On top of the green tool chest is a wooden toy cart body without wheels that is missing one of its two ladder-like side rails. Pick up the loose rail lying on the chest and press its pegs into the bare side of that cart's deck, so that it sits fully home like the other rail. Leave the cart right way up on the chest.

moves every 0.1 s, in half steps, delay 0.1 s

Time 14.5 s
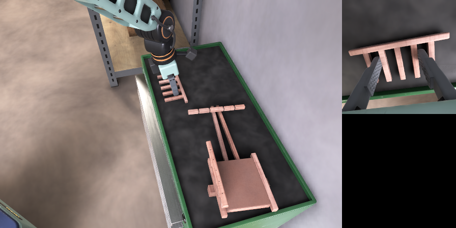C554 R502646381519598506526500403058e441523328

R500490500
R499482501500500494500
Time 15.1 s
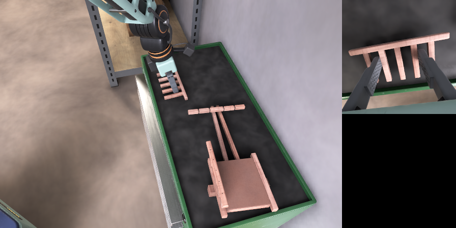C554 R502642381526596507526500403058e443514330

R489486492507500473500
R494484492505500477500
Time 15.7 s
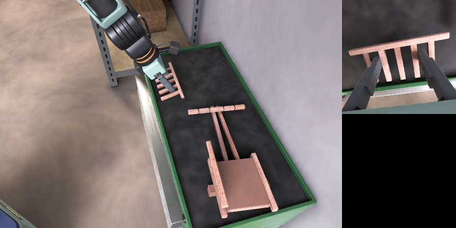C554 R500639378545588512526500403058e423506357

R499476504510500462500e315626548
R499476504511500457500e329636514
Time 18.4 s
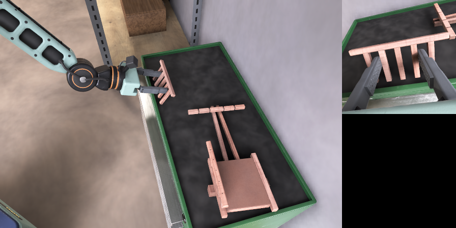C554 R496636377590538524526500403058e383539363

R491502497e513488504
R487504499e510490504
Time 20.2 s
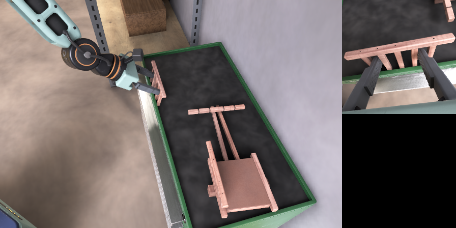C554 R490636375572566520526501403059e396517370

R493498499496500516500e527470498
R496498499497500511500
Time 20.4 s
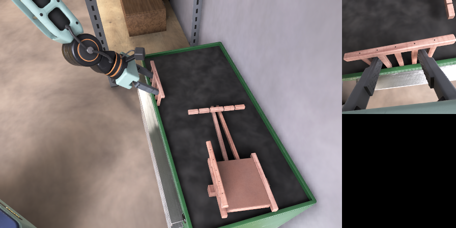C554 R490636375569570519526500403059e398514370

hold
hold
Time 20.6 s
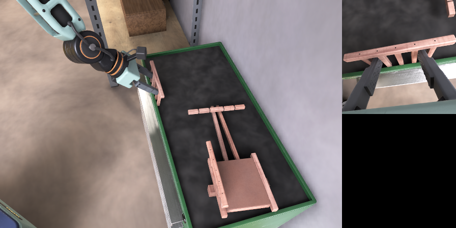C554 R489636375566573518526501403058e401512369

hold
R500492500500500500490
R501482499
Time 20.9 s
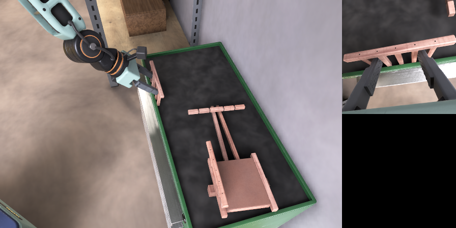C554 R489636375566573518526500403058e401511369

R507468493
R515460481
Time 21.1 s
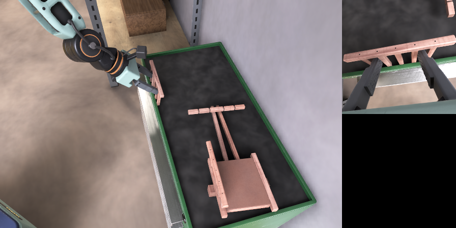C554 R489635375566573518526500403058e402509370

R534456463499502501500
R550458443497504500500
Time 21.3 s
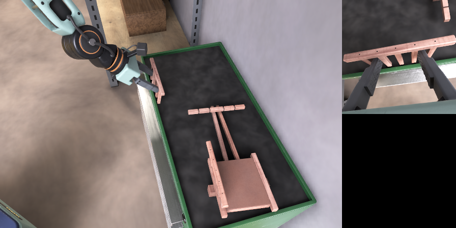C554 R490632374566573518526500403058e403507370

R567462429497504500500e566464470
R573466420496504499500e575472461
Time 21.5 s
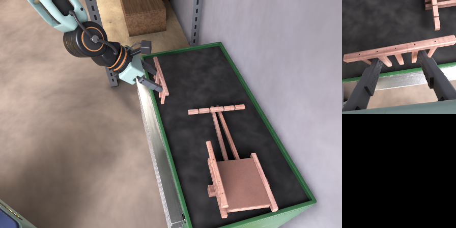C554 R495627368566573516525499403058e410501367

R577470416496504499500
R577476413496506499500
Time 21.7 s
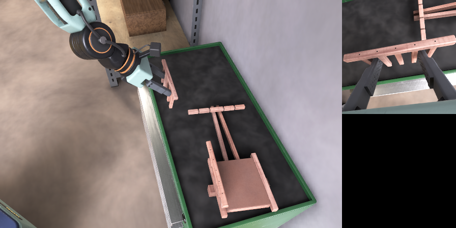C554 R501625363566573515524499403058e413500365

R578478414
R577482413497506497500
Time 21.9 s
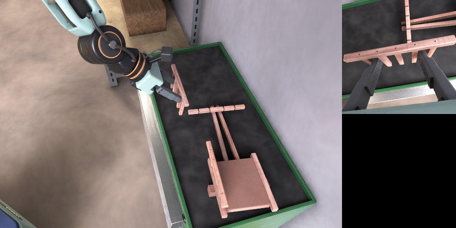C554 R507623355567573513522497403058e419498361

R577482413496504499500e566490441
R577484413496504499500e569496436
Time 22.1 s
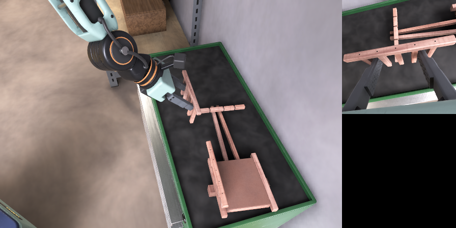C554 R514621348567573512521496402058e425498357

R580486413497504500500e569496430
R578490414497504500500e560498430
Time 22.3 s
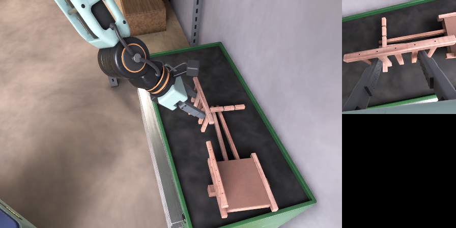C554 R521620340568573510520495402058e431497351

R577488416496506499500e557504430
R577490413
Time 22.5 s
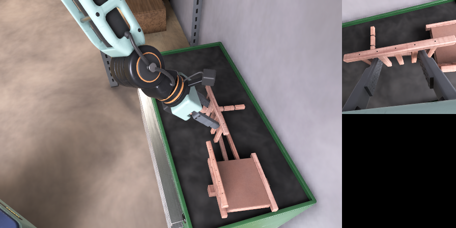C554 R528619332568573508518494402058e437497345

R576494414497504497500
R577498413497504497500
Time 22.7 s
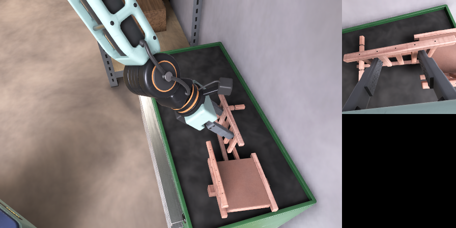C554 R535618325568573506517493402058e442497339

R576502414496504499500
R573506417496504499500
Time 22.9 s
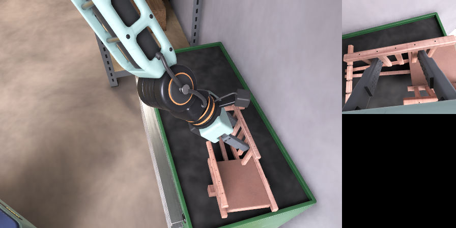C554 R543618315569572504515491402058e448500328

R564510429497504500500
R549516444499504499500
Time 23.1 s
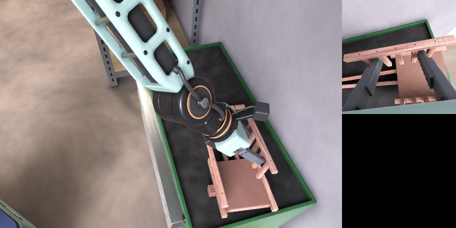C554 R549619310569572503514490402058e450501324

R529514467
R513512484
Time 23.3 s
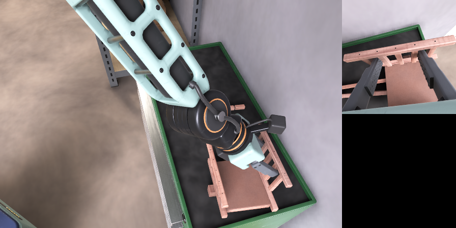C554 R554621303569572501513490401058e453506315

R504506496
hold
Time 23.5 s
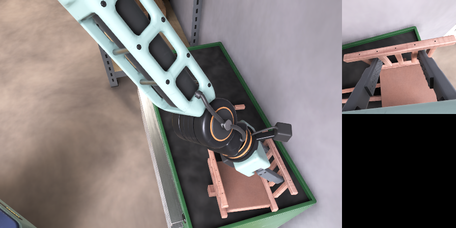C554 R555621302569572501513490401058e453507315

hold
hold
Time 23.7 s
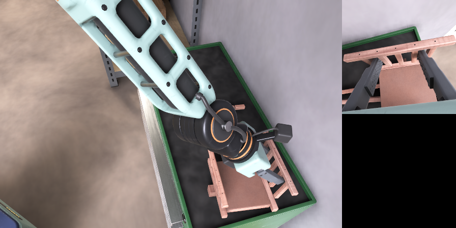C554 R555622302569572501513490401058e453507315

R499502499
R499506499499500501500
R499512499500500503500
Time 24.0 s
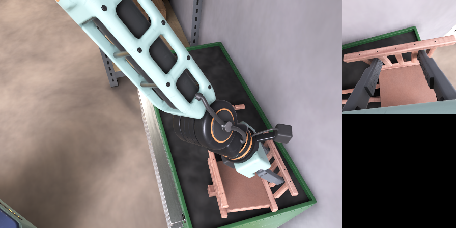C554 R555622302569572501513490401058e453507315

R500516500
R501518499
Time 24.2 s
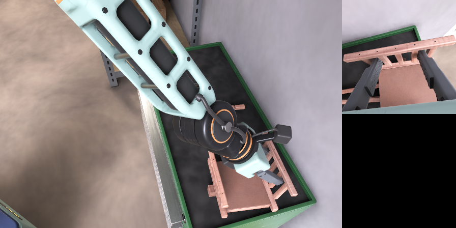C554 R555623302569573501513489401058e453508314

R501516499
R500516497
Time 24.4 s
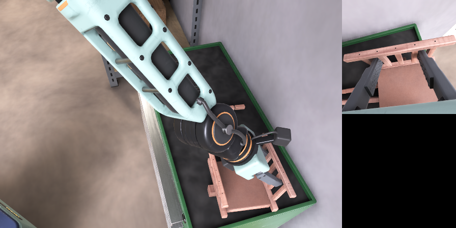C554 R555625302568573501513490401058e453510313

R499516499
R499518499
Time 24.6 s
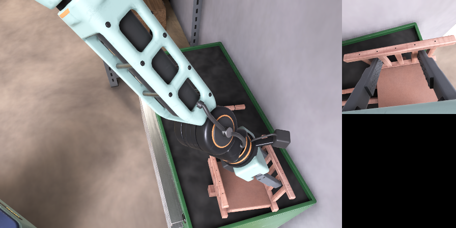C554 R556626302569573501513490401058e453511312

R499522499
R499524499
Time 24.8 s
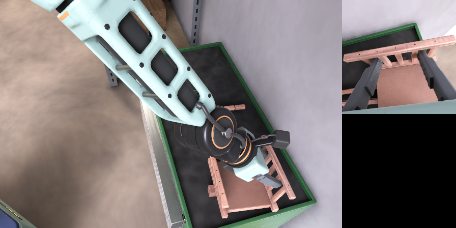C554 R556626302569572501513490401058e452512312

R497526497
hold
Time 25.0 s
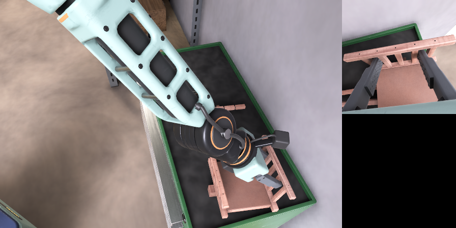C554 R556626302570572501513490401058e452513312

hold
R496522499
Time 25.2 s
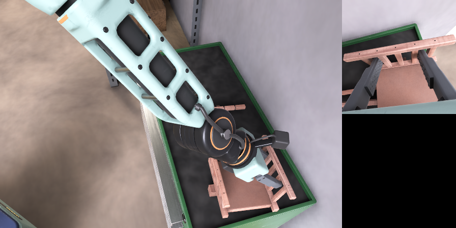C554 R556626302570571502513490401058e452513312

R496520499
R496514499
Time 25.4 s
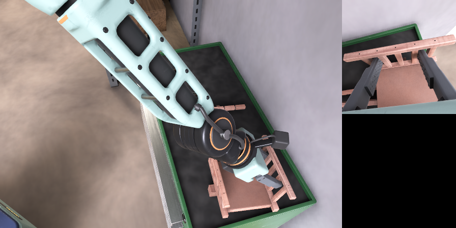C554 R556626302570571502513490401058e452513313

R496508499
R494502500
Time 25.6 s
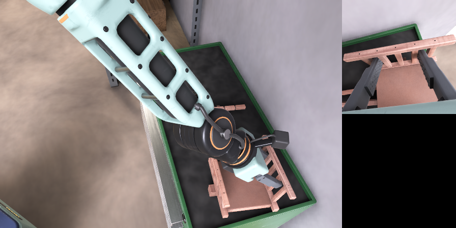C554 R556626302570572501513490401058e452513313

R494498500
R496494501
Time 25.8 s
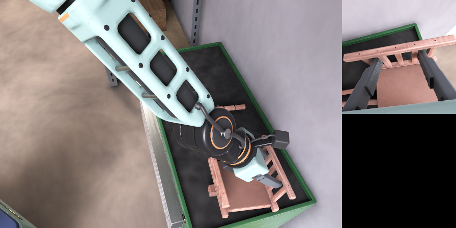C554 R556626302569572501513489401058e452512313

R499492501500500503500
hold
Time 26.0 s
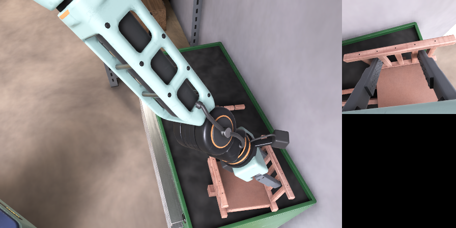C554 R555626302568573501513490401058e452511313

hold
hold
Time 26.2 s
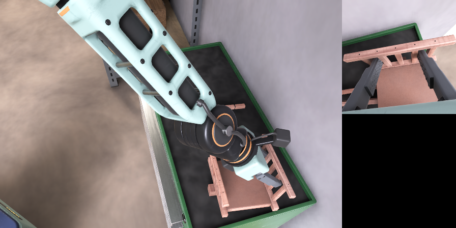C554 R555625302568573501513490401058e453511313

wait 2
R500500500
R500502500
R499504499
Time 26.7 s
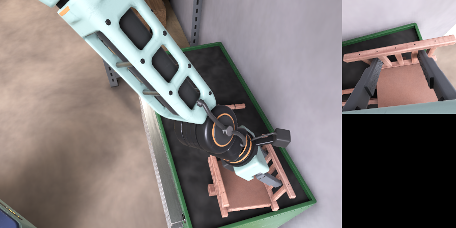C554 R556626302568573501513490401058e453511312

hold
R499500499500500500510
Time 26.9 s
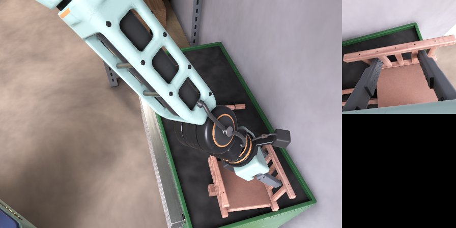C554 R556626302568573501513490401058e452511312

R500498500500500500506
hold
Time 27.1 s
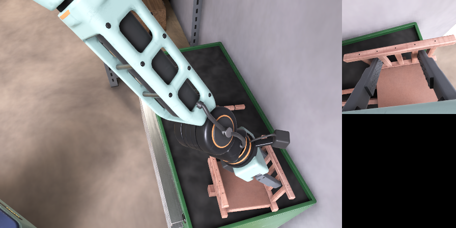C554 R555626302568573501513490401058e452511312

hold
hold
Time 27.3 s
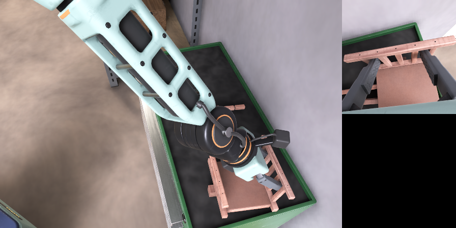C554 R555626302569573501513490401068e452511312

R494496500
R492490500e504482504
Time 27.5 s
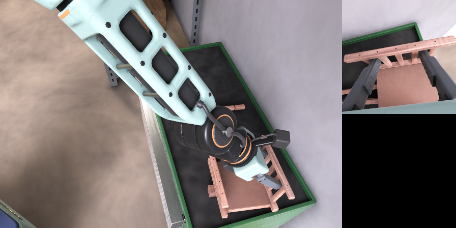C554 R555626302568573501513490401064e452511312

R484482502e504470513
R479474499e502460521
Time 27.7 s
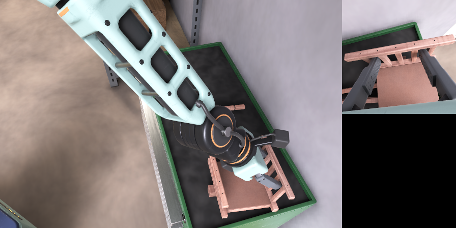C554 R555625302568573501513489401064e452510313

R469462500e497448537
R458448498
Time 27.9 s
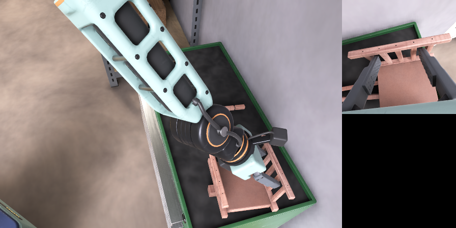C554 R553624302568573501513490401064e453507314

R449430498
R441418495
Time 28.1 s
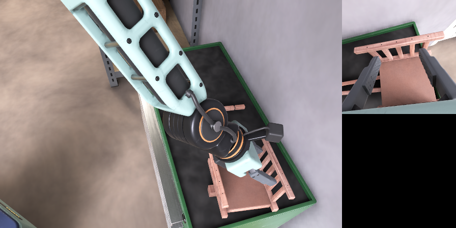C554 R550620302568573501513490401064e452501318

R435410495
R431408496
